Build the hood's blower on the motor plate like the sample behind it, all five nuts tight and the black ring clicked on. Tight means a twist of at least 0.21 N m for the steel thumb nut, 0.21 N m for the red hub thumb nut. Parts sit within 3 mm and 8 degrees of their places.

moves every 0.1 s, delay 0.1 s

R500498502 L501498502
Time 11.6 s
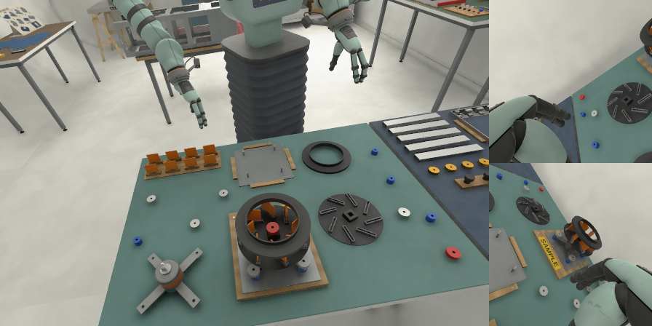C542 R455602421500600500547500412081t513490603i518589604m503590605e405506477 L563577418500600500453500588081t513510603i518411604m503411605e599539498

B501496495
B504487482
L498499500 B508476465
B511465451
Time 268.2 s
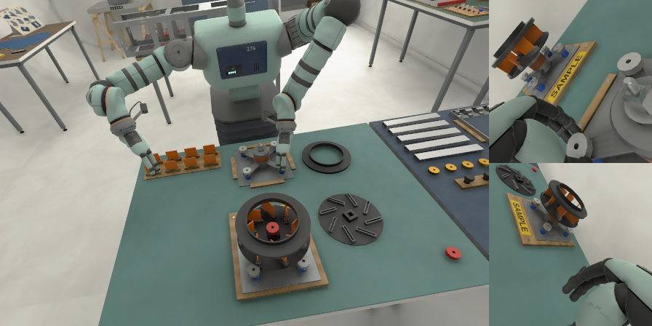C542 R423616381500600500560500420041t513512604i520566605m506567605e368591457 L519648408500600500516500599025t513480605i520442605m505442605e563543443

L501499501500518501500t500493498i500503499m500502499
L501499502501528500500t501484496i499505498m500504498e515503503
L500499502500539500500i499506498
L500498501500546501500i499506499m500505498
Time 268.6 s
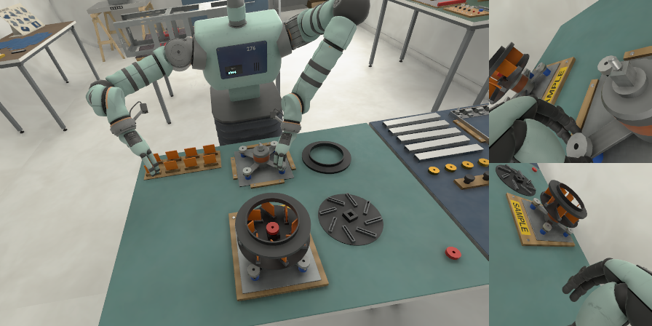C542 R423615381500600500560500420041t513512604i520566605m506567605e368591457 L519648408500600500549500587023t513479604i520444605m505444605e569543445

L501498500500550501500t500484496i499507499m500506498
L501498500500552500500t501483495i499508498m500507497
L500498501500552500500t501482495
L500499501500552500500m500508497
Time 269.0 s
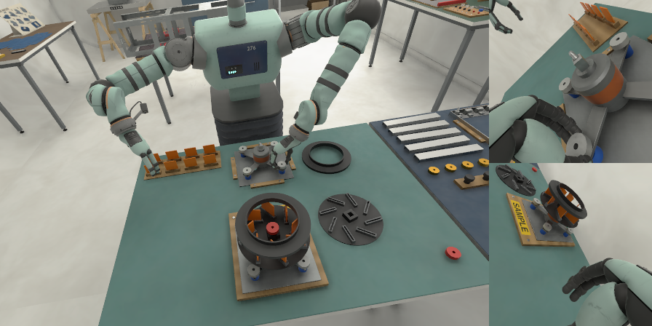C542 R423616381500600500560500420041t513512604i520566605m506567605e368591457 L519648408500600500596500529022t514478604i520444605m505444605e578548446

L500498500500551500500t500482495
L500498501500551500500
L500499501500552500500
L500499501501552500500
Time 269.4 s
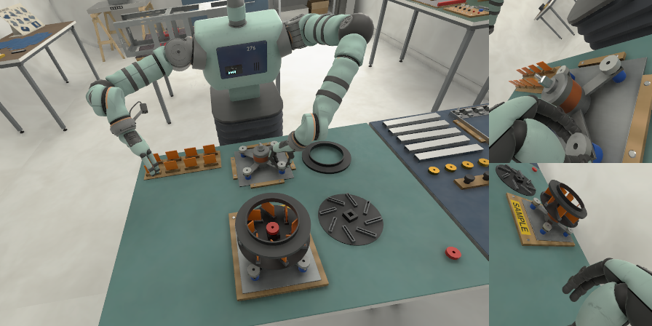C542 R423616381500600500560500420041t513512604i520566605m506567605e368591457 L519648408500600500588500452022t513478604i520444605m506443605e574557441

L500498501501551500500
L500499502500552500500
L500499502500552500500
L499498502500552500500
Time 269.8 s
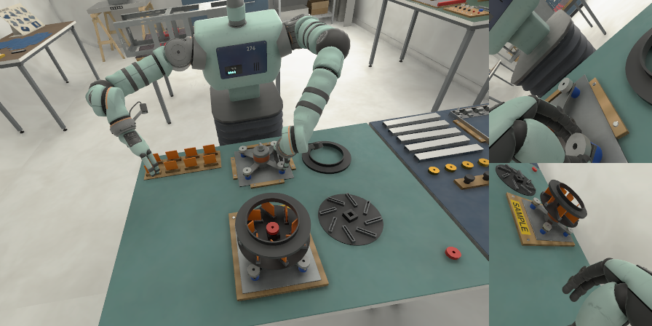C542 R423616381500600500560500420041t513512604i520566605m506567605e368591457 L519648408500600500528500404022t513478604i520444605m506443605e558564436

L500498502500552500500
L500498502500552500500
L500499503499552500500
L501499503499552500500e484490503
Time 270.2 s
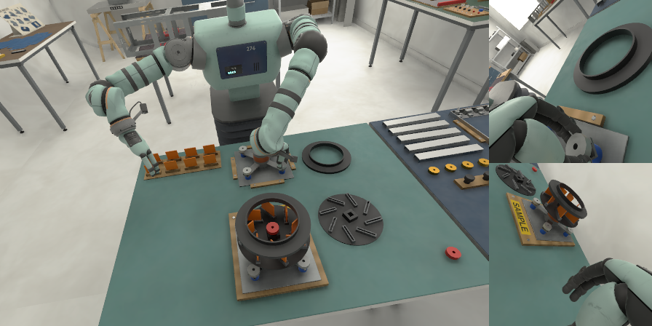C542 R423616381500600500560500420041t513512604i520566605m506567605e368591457 L519648408500600500452500412022t513478604i520444605m506443605e542563436

L501498502500552500500
L501498502500552500500
L501499502500552500500
L501498502500552500500
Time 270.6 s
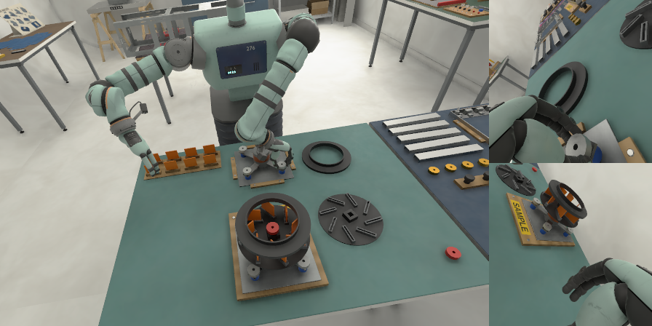C542 R423616381500600500560500420041t513512604i520566605m506567605e368591457 L519648408500600500404500472022t513478604i520444605m506443605e537556438

L501498502500552500500
L502499502500552500500
L502498502500552501500
L502498501500552501500
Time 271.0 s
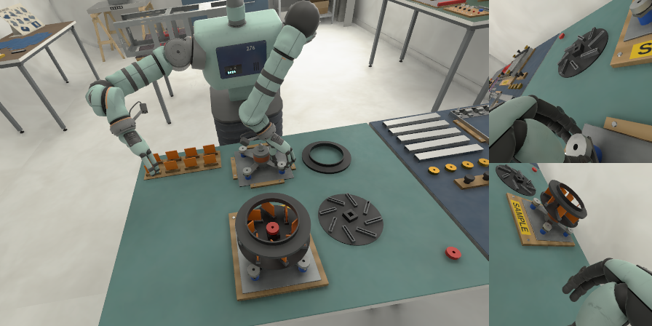C542 R423616381500600500560500420041t513512604i520566605m506567605e368591457 L519648408501600500413501549022t513478604i520444605m506444605e537546441

L502499501500549500500
L502499502500540500500
L502498502500528501500
L502498501500515501500
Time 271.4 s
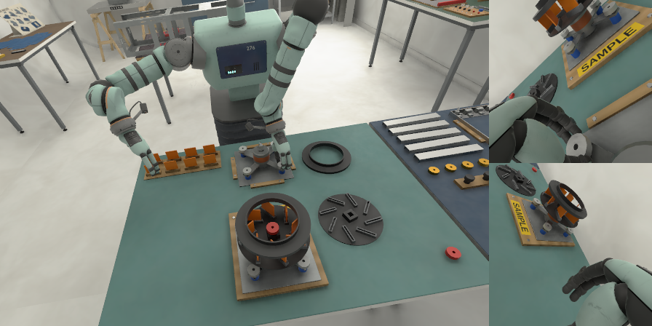C542 R423616381500600500560500420041t513512604i520566605m506567605e368591457 L519648408501600500462501593022t513478604i520444605m506444605e542540443

hold
hold
Lt500486496i499505499m499506498
Lt500495499i500502499m500502499
L502499501500498501500t500501500i500499500m500499500
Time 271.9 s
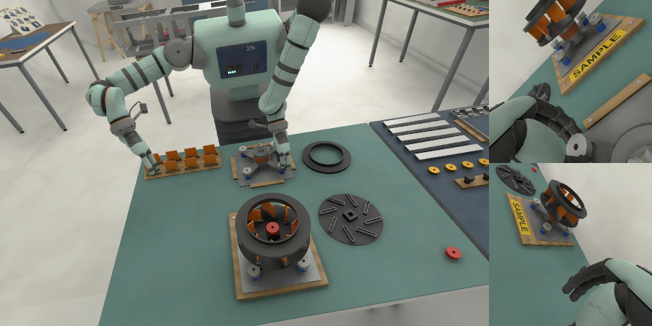C542 R423616381500600500560500420041t513512604i520566605m506567605e368591457 L519648408500600500470500596022t513479604i520444605m505444605e545539443

L502499501500496501500t500501500i500499500
L501498501500493500500t500502500i500498500m500498500
L501499501500489500500t500502500i500498500m500497500
L501499501500477500500t500505500i500494500m500494500
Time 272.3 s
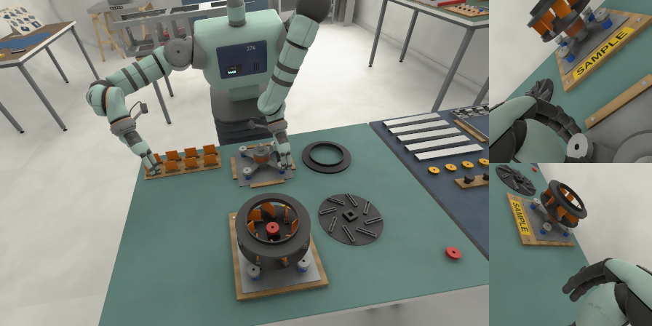C542 R423616381500600500560500420041t513512604i520566605m506567605e368591457 L519648408500600500463500593027t513481605i520442605m506442605e544539443

L500498501500464500500
L500498501500454500500t500503500
L501499501500449500500
L501499501500448500500
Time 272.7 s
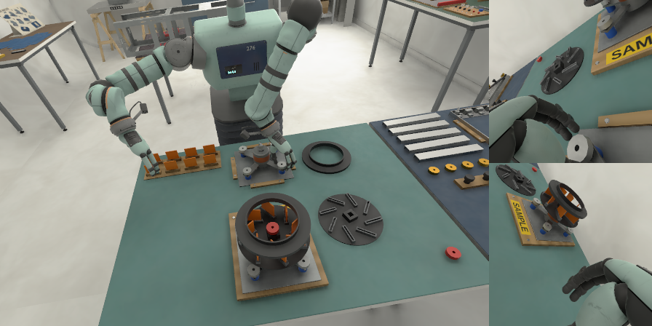C542 R423616381500600500560500420041t513512604i520566605m506567605e368591457 L519648408500600500418500557036t513485605i520437605m506437605e538543442

L501499502500447500500
L501499502500447500500
L500499501500448500500
L501499501500448500500
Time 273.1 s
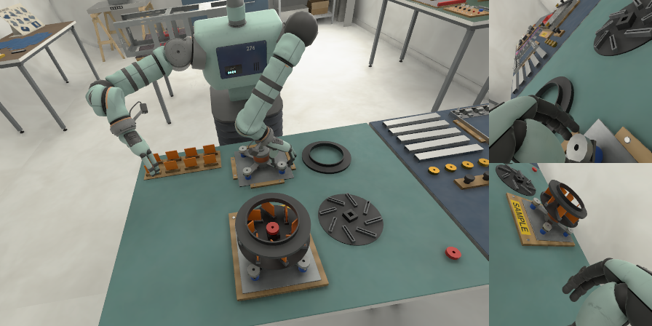C542 R423616381500600500560500420041t513512604i520566605m506567605e368591457 L519648408500600500402500480036t513485605i520437605m506436605e536552439

L501499501500448500500
L501499501500448500500
L501499501500448500500
L502498501500447500500
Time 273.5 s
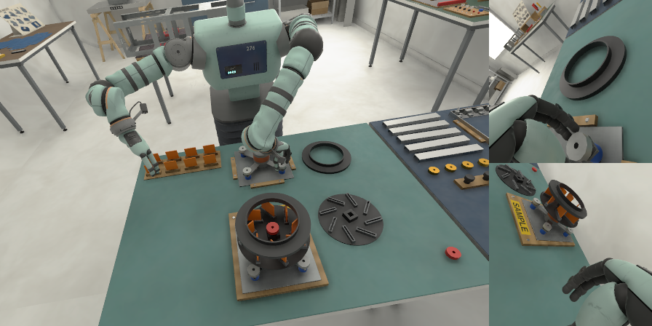C542 R423616381500600500560500420041t513512604i520566605m506567605e368591457 L519648408501600500446500416036t513485605i520437605m506436605e540562436

L502499502500447500500
L502499502499448501500
L502499502499448501500
L502499502500447500500
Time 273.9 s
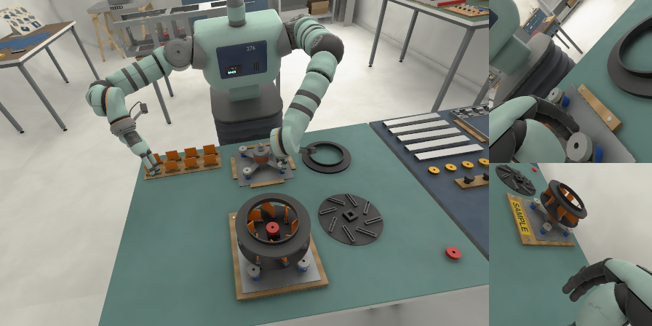C542 R423616381500600500560500420041t513512604i520566605m506567605e368591457 L519648408500600500523500403036t513485605i520437605m506436605e554567436

L501498502500447500500
L501498502499448501500
L501498501499448501500e538488514
L500499501499447501500
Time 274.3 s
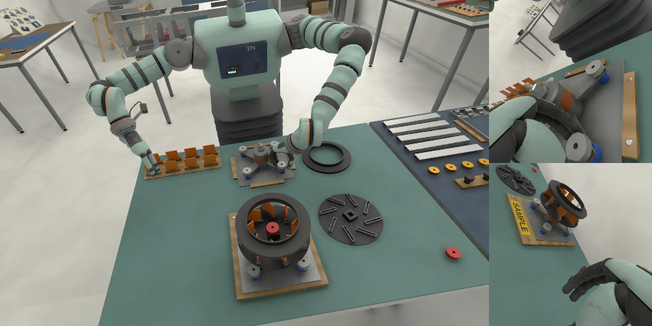C542 R423616381500600500560500420041t513512604i520566605m506567605e368591458 L519648408501600501586500449036t513485605i520437605m506436605e574565440

L500499502499447500500
L500498502499448500500
L499498503499447501500
L499497503500447501500
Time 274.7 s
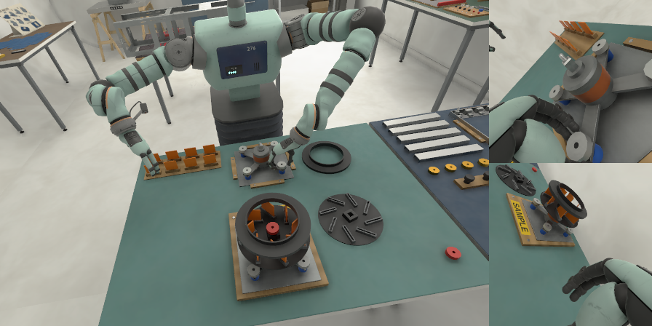C542 R423616381500600500560500420041t513512604i520566605m506567605e368591457 L519648408500600501596500527036t513485605i520437605m506436605e582555446

L500497502500449500500
L501498500499459499500e465481497
L502499501499471499500
L502499502499485499500
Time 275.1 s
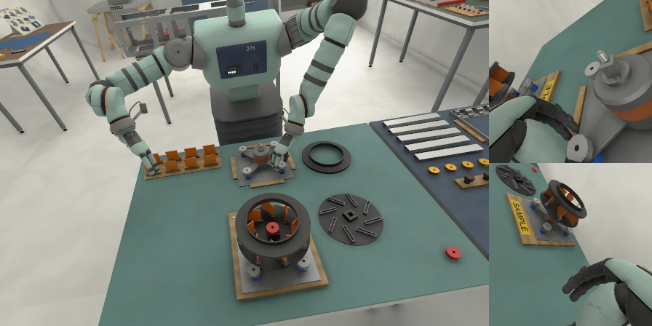C542 R423616381500600500560500420041t513512604i520566605m506567605e368591457 L519648408499600500557500582036t513485605i520437605m506436605e568541445

hold
L501499501500499500500
hold
Lt500496500i500502500m500503500
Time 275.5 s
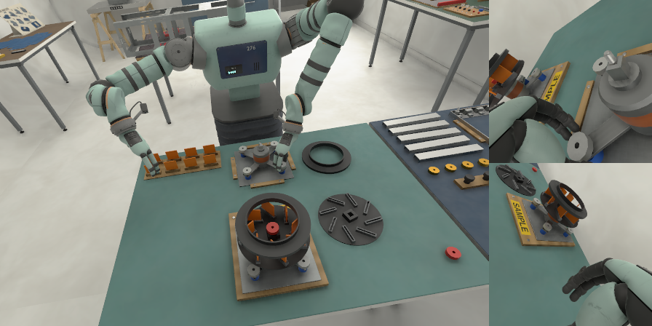C542 R423616381500600500560500420041t513512604i520566605m506567605e368591457 L519648408500600500550500587036t513485605i520437605m506436605e565540445

L500498501500501500500t500494500i500505500m500505500e504505499
Lt499494500e506506499
L501499501500501500500t499495500i500505500m500505500
L501499501500502500500t499500500i500505500m500505500
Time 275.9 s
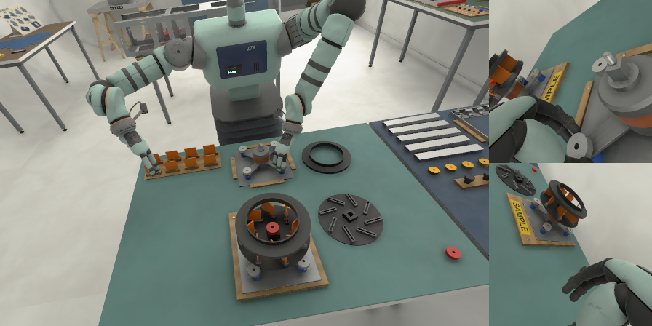C542 R423616381500600500560500420041t513512604i520566605m506567605e368591457 L519648408500600500550500586027t513481605i520441605m506441605e566541445

L501498501500504500500m500505500
L501498501499507500500t500496499i500501500m500501500
L501499502500512501500t501487497i499503499m500503498
L501499502500518501500t502481495i499507498m499506497
